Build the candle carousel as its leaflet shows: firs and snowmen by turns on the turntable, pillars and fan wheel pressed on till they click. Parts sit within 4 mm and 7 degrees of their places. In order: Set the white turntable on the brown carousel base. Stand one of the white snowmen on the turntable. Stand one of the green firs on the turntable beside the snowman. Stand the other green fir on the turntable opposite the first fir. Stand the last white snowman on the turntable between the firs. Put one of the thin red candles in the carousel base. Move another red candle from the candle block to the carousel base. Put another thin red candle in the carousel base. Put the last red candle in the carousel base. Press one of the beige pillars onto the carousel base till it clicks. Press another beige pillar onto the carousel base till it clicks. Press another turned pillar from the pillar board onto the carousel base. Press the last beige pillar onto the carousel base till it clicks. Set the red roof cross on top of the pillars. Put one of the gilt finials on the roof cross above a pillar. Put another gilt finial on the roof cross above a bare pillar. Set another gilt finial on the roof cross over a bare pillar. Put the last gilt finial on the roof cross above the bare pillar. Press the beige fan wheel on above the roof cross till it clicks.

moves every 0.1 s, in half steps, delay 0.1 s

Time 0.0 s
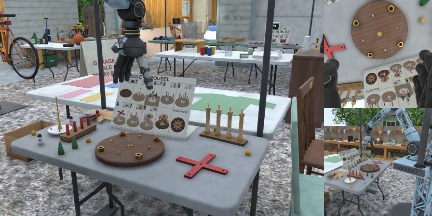C517 R472564560500600501431500572152t500408676i530590678m500590678r470590678e405439483

hold
Ri500503499r500503499
Ri500513494r500513494
Ri500520490r500520490
Ri500528483r500528483
Ri500521485r500521485
Ri500511491r500511491
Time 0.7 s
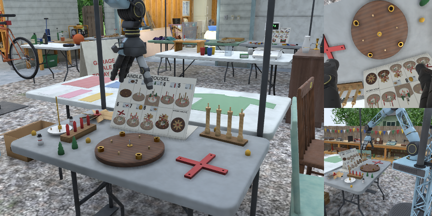C517 R472564560500600501431500572152t500407676i530619662m500590678r470619662e405439483

Ri500505496r500505496
Ri500503497r500503497
Ri500507494r500507494
R494498503t500504500m500497500
R485496505501498499500t500507500m500493500
R473494508503498497500t500510500m500490500
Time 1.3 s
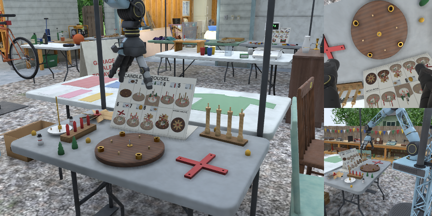C517 R470563560501600501431500572152t500411676i530624658m500586679r470624658e404439483

R462494512504498496500t500510499m500490499
R451496518505496494500t500510499m500490499
R440498521507494495500t500508500m500490500
R430500526508494494500t500506500m500490500
R425502529510494493500t500506500m500489500
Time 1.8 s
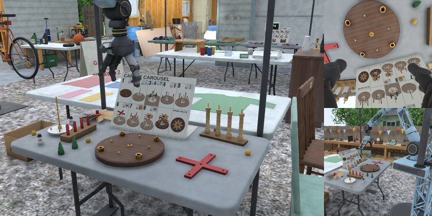C517 R459563565504600506428499570124t500424676i530625657m500571678r470625657e398435481

R419506529510492493500t500507500m500489500
R419506529510492492500t500508500m500489500
R419508529510492493500t500508499m500489500
R418510531510492493500t500508500m500489500
R418512531508494494500t500509500m500489500
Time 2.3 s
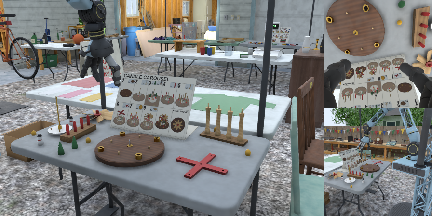C517 R436565573512598515423500564094t500435676i530625657m500553678r470625657e384430480

R419514529510494495500t500509500m500488500
R421518528511492494500t500509500m500488500
R421518528511492494500t500509500m500488500
R422518529510492492500t500509500m500495500
R422522529510492492500t500510500m500496500
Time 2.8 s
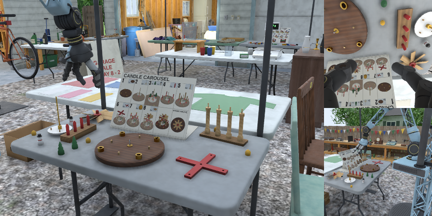C517 R417569581516596523420499560068t500446676i530625657m500537678r470625657e377428481

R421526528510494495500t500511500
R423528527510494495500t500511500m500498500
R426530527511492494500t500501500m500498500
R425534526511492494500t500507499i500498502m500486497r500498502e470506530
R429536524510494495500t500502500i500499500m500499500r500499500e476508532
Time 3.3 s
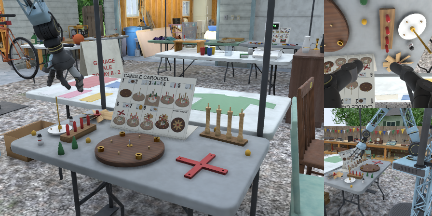C517 R395577589520592534416498554051t500457676i530625657m500532678r470625657e367429489

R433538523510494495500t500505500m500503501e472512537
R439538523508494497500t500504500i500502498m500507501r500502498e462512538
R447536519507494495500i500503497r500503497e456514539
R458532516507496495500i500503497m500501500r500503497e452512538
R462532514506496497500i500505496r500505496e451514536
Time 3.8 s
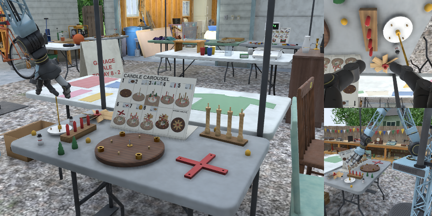C517 R380587595522589541413498550048t500463676i530620661m500534678r470620661e358432499

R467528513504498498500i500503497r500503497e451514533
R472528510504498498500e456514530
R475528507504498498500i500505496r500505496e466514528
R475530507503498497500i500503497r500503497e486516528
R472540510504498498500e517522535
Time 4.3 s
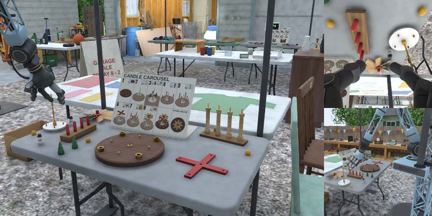C517 R373594597522587544412498548048t500463676i530621661m500534678r470621661e349435505

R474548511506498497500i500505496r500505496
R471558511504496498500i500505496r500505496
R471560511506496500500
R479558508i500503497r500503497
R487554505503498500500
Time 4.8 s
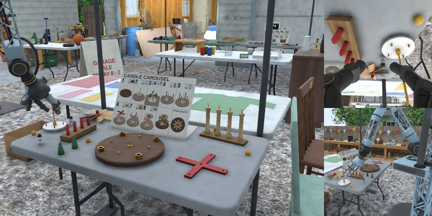C517 R366608600523585547411498546048t500463676i530624658m500534678r470624658e356443517

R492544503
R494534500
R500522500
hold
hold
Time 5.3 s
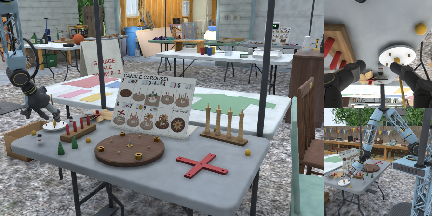C517 R365617601523585548411498546048t500463676i530625657m500534678r470625657e362451526

hold
hold
R496494504
R488486513
R474484531
R462490544501502499500
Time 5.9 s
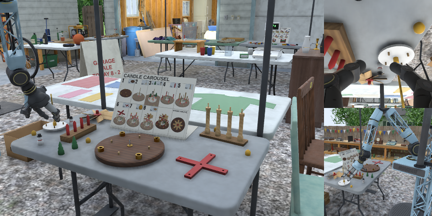C517 R363615603522585548411498546048t500463676i530625657m500534678r470625657e359450526

R458500551
R458506549
R469512537
R483514522
R495510509501500501500
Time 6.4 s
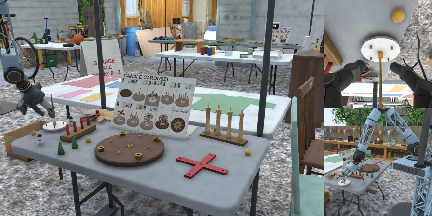C517 R354616614523585548412498547048t500463676i530625657m500534678r470625657e350455531

hold
hold
hold
R500500500
R502502504t500504500m500497500
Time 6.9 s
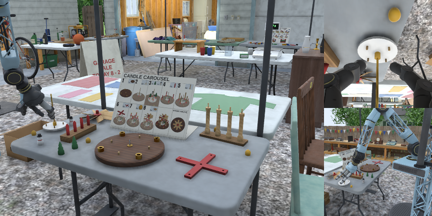C517 R353617615523585548412497546048t500463676i530625657m500534678r470625657e351455532

R506504514t500507500m500493500
R514512526t500510500m500490500
R522520539t500511500m500489500
R520532540t500512500m500488500
R513544531t500512500m500489500
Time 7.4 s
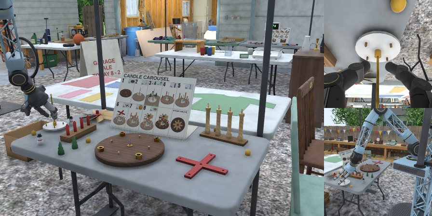C517 R357621622523585548412497547023t500476676i530625657m500522678r470625657e352461537

R506546517500500500500t500507498i500498502m500490497r500498502
R503538506t500501500i500500501m500499500r500500501
R500522500t500502500m500499500
R500512497t500504499i500499501m500495499r500499501
Ri500498502m500491497r500498502
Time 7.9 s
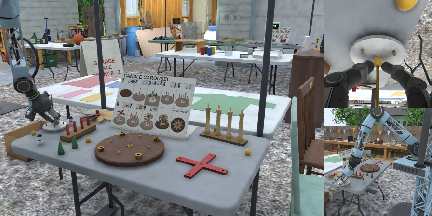C517 R358629624523585548412498547014t500480676i530624658m500517678r470624658e355467542

Rt500506498i500497502m500489496r500497502
Rt500507498i500497503m500488496r500497503
Ri500497503m500487495r500497503
Rt500508497i500494504m500486495r500494504
Rt500509497i500497503m500485494r500497503
R500494500i500499501m500484494r500499501
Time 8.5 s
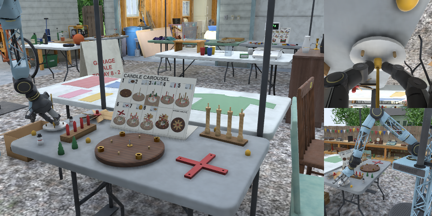C517 R358629624523585548412498547013t500481676i530618663m500517678r470618663e355467542

R501482499t500510496i500502498m500483493r500502498
R507460495500502500500t500511496i500501499m500482493r500501499e478468477
R515440489500506500500i500498502m500482492r500498502e471452463
R530428479500512500500i500492505m500483493r500492505e477444451
R552424467499522499500t500510496i500493505m500484493r500493505e486442444
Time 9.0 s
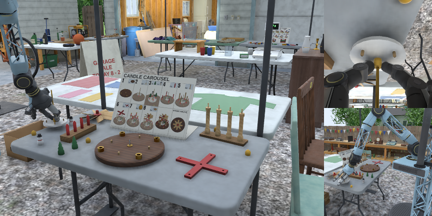C517 R360620623524585547413497549012t500481676i530615665m500516678r470615665e351458535

R570428456499528499500t500512495m500481492e498446443
R580440448499532499500t500514494m500478490
R587454444499536499500t500516494m500476489
R591464442500538500500m500475488
R594472439500538500500t500517493i500504497m500473487r500504497
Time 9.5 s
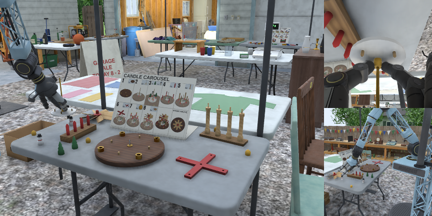C517 R377606612535585540427498568012t500481676i530605672m500516678r470605672e353448524

R595478438499540499500m500472487
R595482438499540499500t500518493m500471486
R594486439499540499500t500518492i500504497m500470485r500504497
R596490439499540499500
R595494441499538499500
